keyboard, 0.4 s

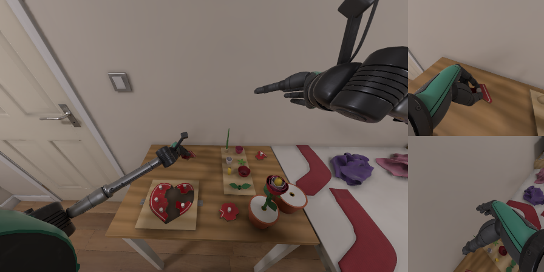R 187 124 369, -49 39 78, 86 6 51, 96, tips 15 -12 123, 21 106 124, 4 106 125, -13 107 122, -28 104 102. L -97 504 513, 52 77 38, 59 0 -81, 3, tips 15 -32 125, 17 -57 126, 6 -44 67, -10 -42 59, -22 -40 54. Camera 580, -1 61 79, 100 2 0

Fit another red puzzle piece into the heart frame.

L> d23 r1 s44 e17 x3
